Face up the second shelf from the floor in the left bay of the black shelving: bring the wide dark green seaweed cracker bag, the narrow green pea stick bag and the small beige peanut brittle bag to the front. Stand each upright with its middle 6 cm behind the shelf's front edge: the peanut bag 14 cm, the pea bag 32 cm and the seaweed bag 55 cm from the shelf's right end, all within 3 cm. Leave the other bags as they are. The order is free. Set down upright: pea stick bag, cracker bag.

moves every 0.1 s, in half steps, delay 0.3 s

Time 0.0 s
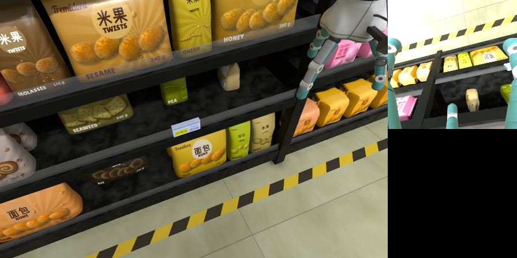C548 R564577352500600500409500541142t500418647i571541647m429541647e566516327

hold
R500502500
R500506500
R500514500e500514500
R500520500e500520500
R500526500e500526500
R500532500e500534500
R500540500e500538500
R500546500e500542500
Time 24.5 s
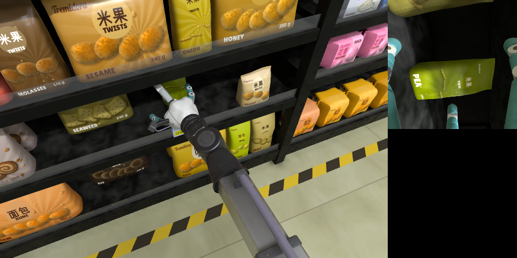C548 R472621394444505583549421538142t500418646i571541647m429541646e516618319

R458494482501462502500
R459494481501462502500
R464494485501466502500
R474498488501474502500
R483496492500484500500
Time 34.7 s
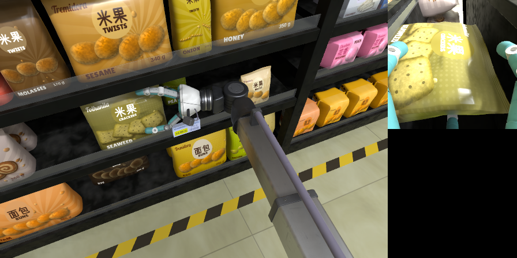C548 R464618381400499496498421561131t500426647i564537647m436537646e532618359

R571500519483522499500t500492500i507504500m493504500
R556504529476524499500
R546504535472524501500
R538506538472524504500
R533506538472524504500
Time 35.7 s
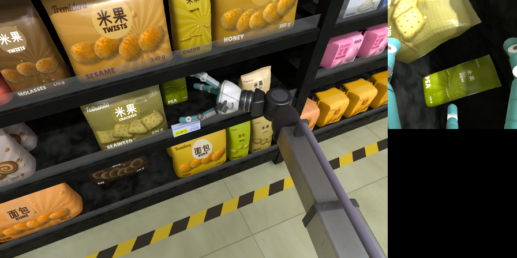C548 R493619393405501532526446580142t500418647i571541647m429541646e555618349

R510502524474524514500
R507500522476526515500
R506500520477526517500
R506498520477524519500
R506500520478524518500
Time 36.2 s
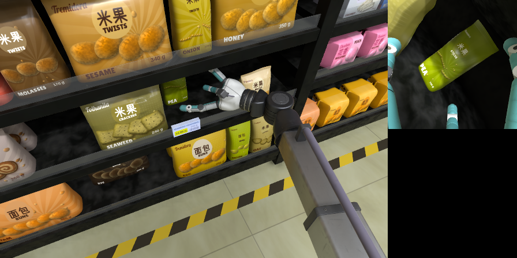C548 R498620402414503551548471583142t500418647i571541647m429541646e554618346

R503500517484520515500
R502500511489514512500
hold
R501500502499502503500
hold
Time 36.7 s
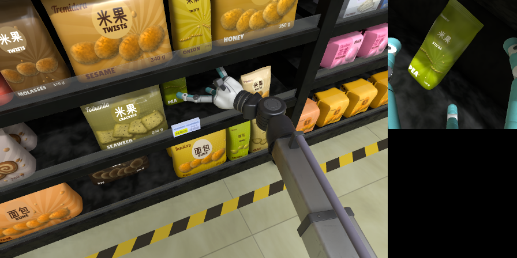C548 R500620407426503567567494574142t500418647i571541647m429541646e549618341

R500500500
R497498499500502500500
R486500504500506500500
R473500510500512500500
R460500518500516500500
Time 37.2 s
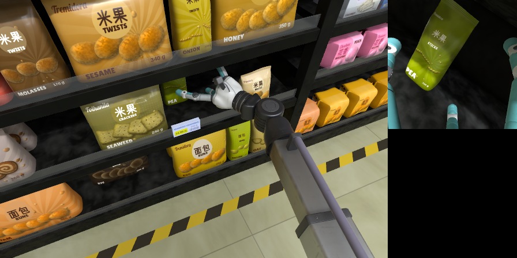C548 R500620408429502570570500571142t500418647i571541647m429541646e548619341

R452500525499518498500
R455500530499516498500
R461500532500512500500
R465500534500510500500
R467500535500510500500
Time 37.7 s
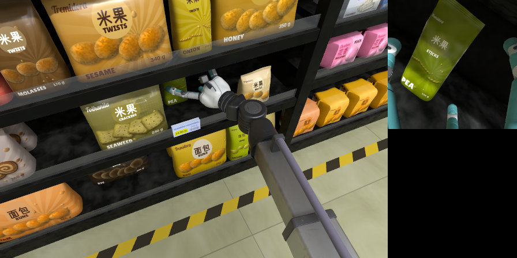C548 R492620412437502577577500563142t500418647i571541647m429541646e537618340

R475500528
R481500519501504502500
R492500510
R498500504
hold
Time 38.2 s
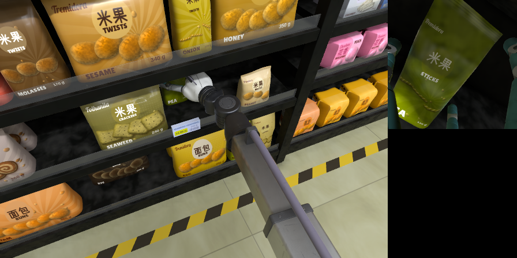C548 R483620421444503583583500556142t500418647i571541647m429541646e525618346

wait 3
Rt500503500i498499500m503498500
Rt500506500i495497500m506497500
Rt500509500i492496500m508495500
Rt500510500i491495500m509495500
Rt500509500i491495500m509495500
Rt500507500i491495500m509495500
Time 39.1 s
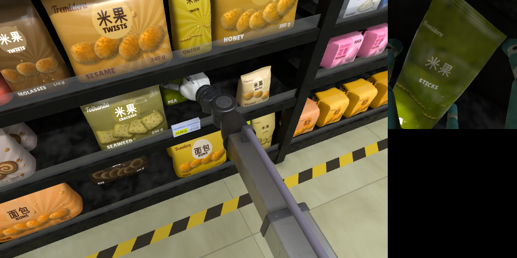C548 R482620422445502583584500555141t500421647i568539647m432539647e524619347

Rt500506500i491495500m509495500
Rt500506500i491494500m510494500
Rt500506500i490494500m510494500
Rt500507500i492495500m505497500
Rt500508500i496498500m505497500
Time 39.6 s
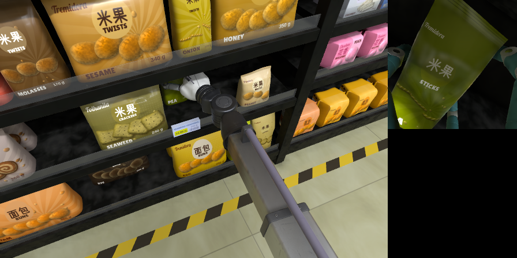C548 R482620422445502583583500555113t500434647i556532647m445532646e524619347

Rt500509500i497498500
Rt500499500i497498500
Rt500502500i491495499m508495500
R499498498t500505500i489493499m511493499
R501494497503500501500t500508500i489494499m510494499
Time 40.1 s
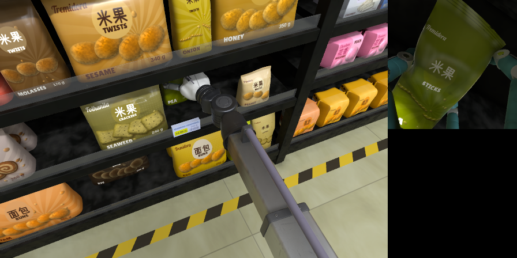C548 R482620422445502583584500555091t500445647i546527647m455526646e524619347

R502492496t500508500i491494499m509494499
R502490496504500502500i494496499m506496499
R502490496i497498500m504497500
R501492497501500502500
Ri499499500m502498500
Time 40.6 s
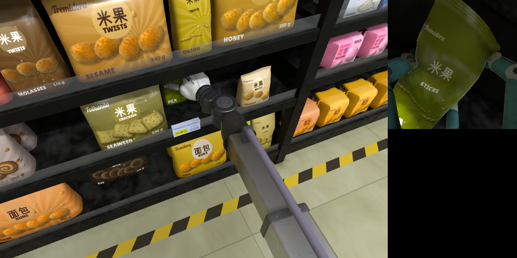C548 R482619422445501584584500555075t500448647i535521646m463521646e524619347

R500498500t500502500i499499500
Rm502499500
Ri500499500
Rm502499500
hold
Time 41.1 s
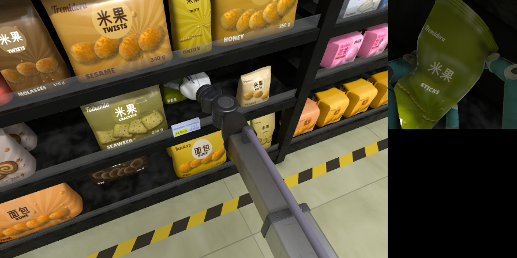C548 R482618421445499584584500555072t500450647i535521646m464521647e524618346

Rm501499500
Rt500501500
R514500491i500499500
R532500480500502500500
R556498465500504500500
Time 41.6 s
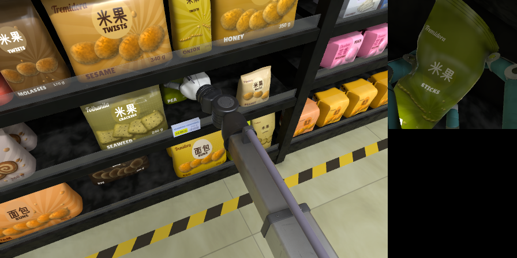C548 R482618421445499584584500555073t500450647i535521646m463522647e524618346

R572500452500504500500
R573500440500504500500
R569500433500506500500
R554500440
R541504453500504500500
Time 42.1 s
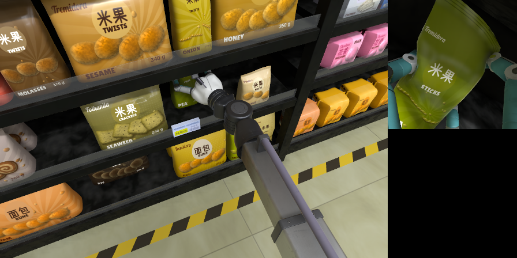C548 R491618416446499584584500554074t500449647i536521646m463522647e533618338

R525508472496502498500
R510512486493500497500
R505508497t500498500i504502501m497501500
R502506499t500490501i514508502m487507501
R500502500t500483500i522512500m479512500
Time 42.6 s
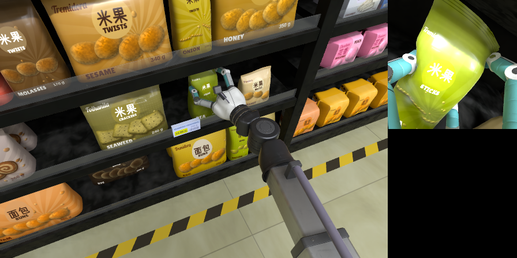C548 R507619401450500586586500550074t500449647i536521646m463522647e543618323

Rt500484499i520511499m480511499
hold
hold
Rt500499500
hold
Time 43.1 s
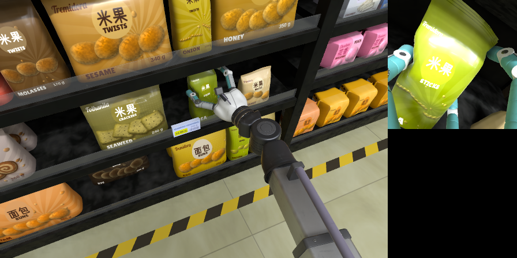C548 R507620400449502586586500551114t500433647i555532648m445532648e544619323

Rt500501500
hold
hold
hold
hold
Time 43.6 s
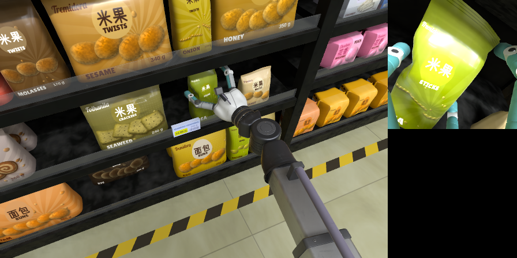C548 R507620400449502586586500551124t500429647i560535647m440535647e544619323

hold
hold
hold
Rt500499500
R502496496503500501500t500496500i504502500m496502500
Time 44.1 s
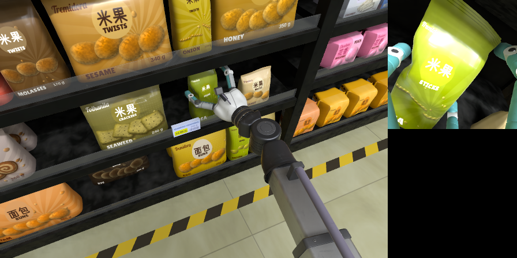C548 R507620400449502586586500551124t500430647i560535647m440535647e544619323

R505490492t500492500i507504500m493504500
R507486489505500504500
R510484482508500505500
R515488472
R524492459504500502500
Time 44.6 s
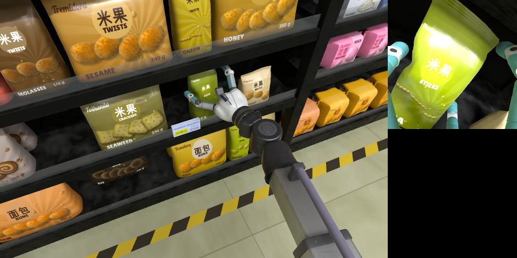C548 R508619400449501586586500551133t500426647i564537647m436537647e544618322

R535494440
R546496424
R548496415503500501500
R548498418
R538500433
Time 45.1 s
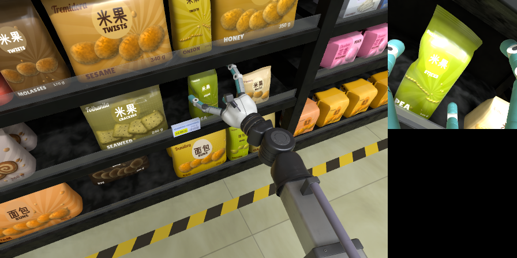C548 R513616390450497586586500550140t500422647i568539647m432539647e549618313

R527500452501500502500
R516500476
hold
hold
hold
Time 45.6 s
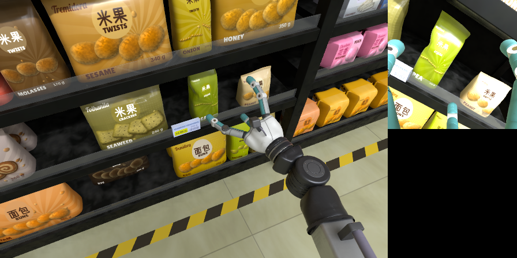C548 R523615372449496586586500551140t500422647i568539647m432539647e558618293

hold
hold
hold
hold
hold
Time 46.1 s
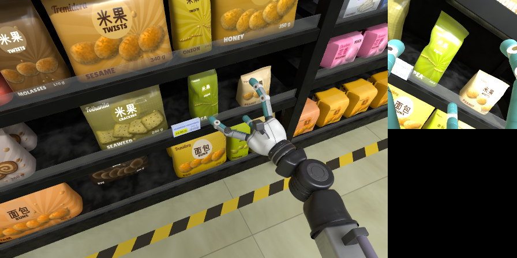C548 R525616370450495586586500550140t500422647i568539647m432539647e559619292

hold
hold
hold
hold
hold
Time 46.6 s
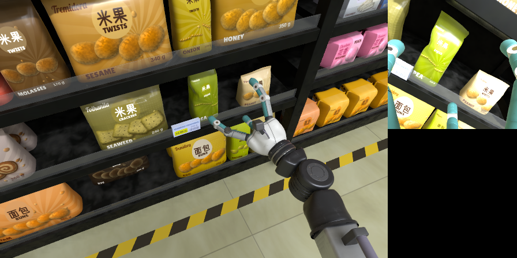C548 R525616370450495586586500550140t500422647i568539647m432539647e559619292

done
